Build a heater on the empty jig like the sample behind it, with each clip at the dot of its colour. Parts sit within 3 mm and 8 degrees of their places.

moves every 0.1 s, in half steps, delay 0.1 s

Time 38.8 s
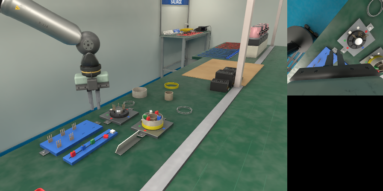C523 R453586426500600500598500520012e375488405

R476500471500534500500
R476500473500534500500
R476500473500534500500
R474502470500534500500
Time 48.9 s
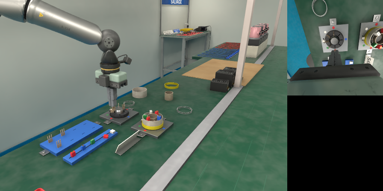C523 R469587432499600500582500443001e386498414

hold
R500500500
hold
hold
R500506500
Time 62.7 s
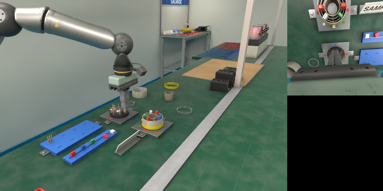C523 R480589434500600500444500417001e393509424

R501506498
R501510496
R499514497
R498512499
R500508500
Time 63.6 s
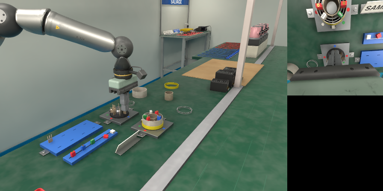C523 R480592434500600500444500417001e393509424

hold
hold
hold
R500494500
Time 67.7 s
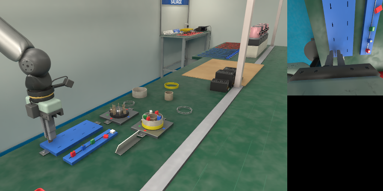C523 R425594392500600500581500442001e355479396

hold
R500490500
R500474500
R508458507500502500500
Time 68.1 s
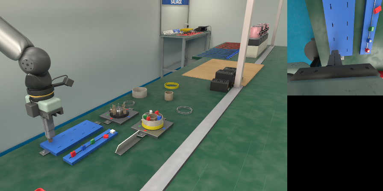C523 R425592392500600500581500442001e354479396

R521446518500508500500
R543452536500516500500
R563474556500526500500
R578494569502532501500
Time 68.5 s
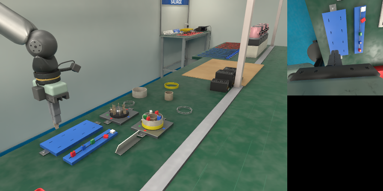C523 R432582398500600500576500435001e353478396

R581500572502534501500
R582500570500532500500
R583500573500532500500
R583500573501534498500
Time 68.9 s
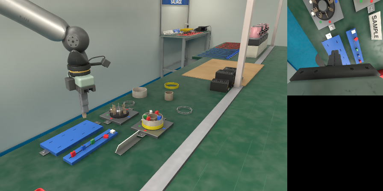C523 R451582414499600500557500418001e367484404

R582502570501534498500
R580502570501532498500
R582500570500532500500
R573506565500530500500
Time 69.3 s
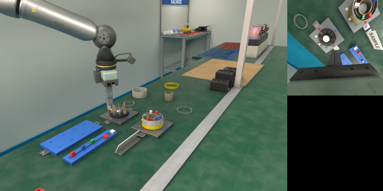C523 R469582429500600500534500406001e382495414

R560520552501524498500
R541528535501516498500
R521532518
R507524504501502498500
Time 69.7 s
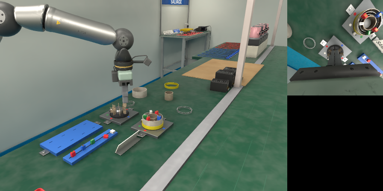C523 R480586439499600500518500402001e394508421

R502510501
hold
hold
hold
R498506499
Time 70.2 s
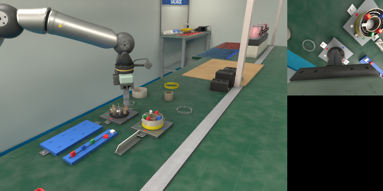C523 R481589440500600500518500402001e395510422

R498512499
R500512500
R500512500
R500508500
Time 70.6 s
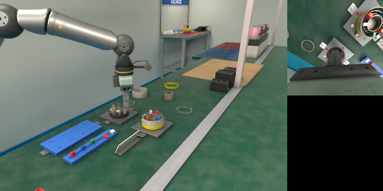C523 R481591440500600500518500402001e395510422

hold
hold
hold
hold
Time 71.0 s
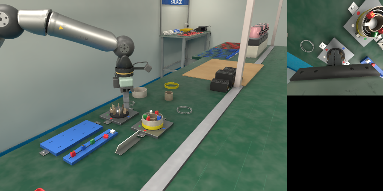C523 R481592440500600500518500402001e395510422

hold
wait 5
R500500500500500500511
hold
hold
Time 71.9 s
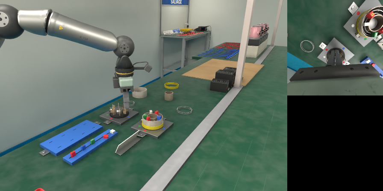C523 R481592440500600500518500402012e395510422

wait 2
R500492500
R500478500
R499470502497492503500
R499470504490478505500
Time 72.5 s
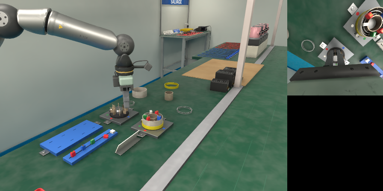C523 R481589440500600500518500402012e394510422

R497478508485470507500
R499486510485468507540
R501494511485468507540
R497498514485468507540
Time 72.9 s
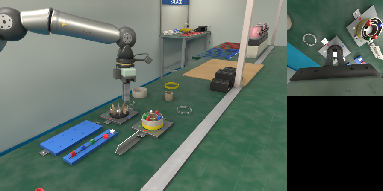C523 R481584441496599490538492408012e396513424

R496500518485468507521
R499498516485468507500
R501498515485468507500
R499500516485468507500
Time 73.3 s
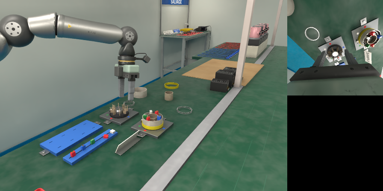C523 R480584444495597478560485421062e398518429

R498500518485468507500
R500500517485468507500
R501498515485468507500
R500498517485468507500
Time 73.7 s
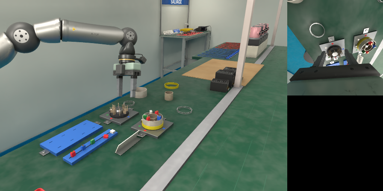C523 R480584448496594465578481441062e399524433

R500498517485468507500
R500500517485468507500
R500498517485468507500
R502500518485468507500
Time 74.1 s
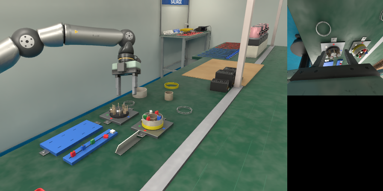C523 R480583452501589454591481464062e399528438

R502498518485468507500
R501498515485468507500
R502498518485468507500
R502498518485468507500
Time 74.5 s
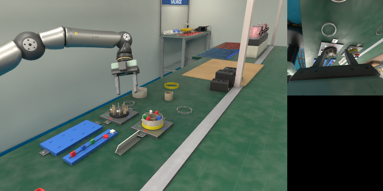C523 R481583456508583445598484490062e397531443

R502502518485468507500
R502502518485468507500
R504502514485468507500
R504502514485466507500
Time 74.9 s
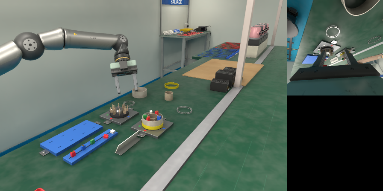C523 R481583460517577439598491516062e395532447

R502506513485470506500
R501512515487474506500
R502526513492482504500
R502544513497492501500
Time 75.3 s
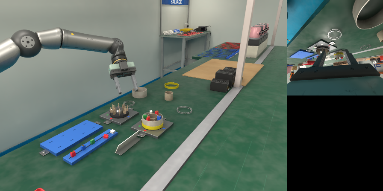C523 R482584463528571436592499539062e391530450

R499548510
R499540504
R500524500
hold
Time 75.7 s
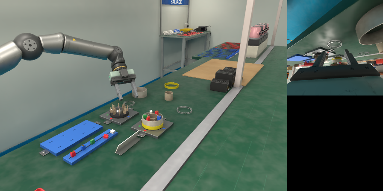C523 R482593465530571436590500543062e391534452

hold
hold
R500500500
R500502500
R499510502
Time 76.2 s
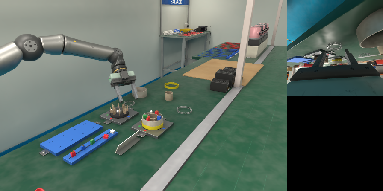C523 R482595465530571436591500543062e392534452

R499518502
R500514500
R500506500
hold
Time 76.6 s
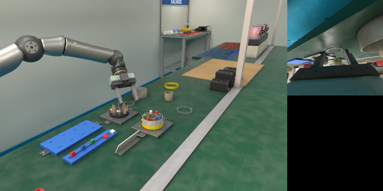C523 R482597465530571436590500543062e392535452

R500500500500500500483
hold
hold
hold
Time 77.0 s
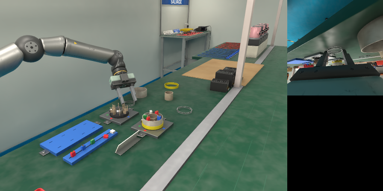C523 R482598465530571436591500543048e392535452

hold
R500500500500500500497
R500500500500500500497
R500500500500500500497
R500500500500500500497
R500496500500500500497
R500482500500500500497
R501464498500500500497
R499444491500500500497
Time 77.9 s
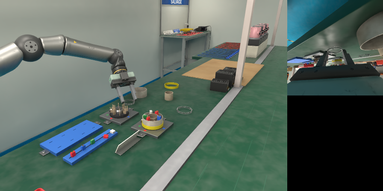C523 R482595465530571436590500543048e392535452

R495436479500500500497
R487450451500494500497e467422480
R481472426500490500497
R477486414500488500497
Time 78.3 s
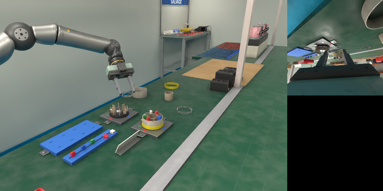C523 R480583457532571437589500545048e388524449

R480498417500490500497
R482502428500492500497
R485504444500492500497
R490510467
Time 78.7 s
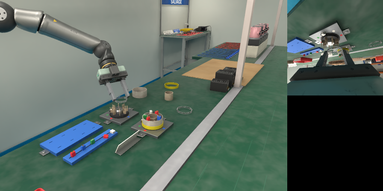C523 R476583440537571440585500552048e379507441

R495516484
R500512494
hold
hold
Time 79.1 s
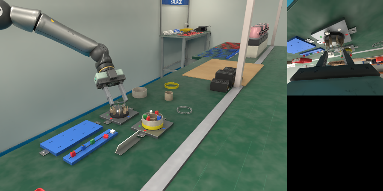C523 R475585436538571440585500553048e378504439

R499502502
R499510504
R496518505503500499500
R497520503
R500516500
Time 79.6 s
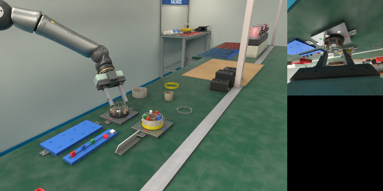C523 R474587437538571441585499553048e378505439

R502510501
hold
hold
R500500500500500500510
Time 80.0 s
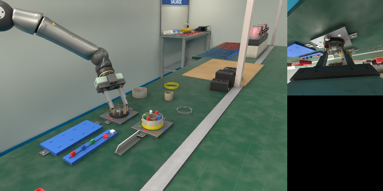C523 R474590437538571441585499553048e379506440

R500500500500500500507
hold
hold
R500498500
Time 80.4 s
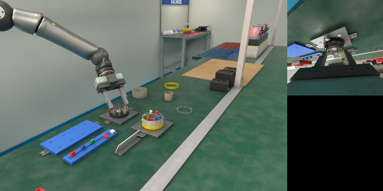C523 R474590437538571441585499553055e379506440

R500486500
R500472500500496500500
R508466501498486499500
R521468505497474497500
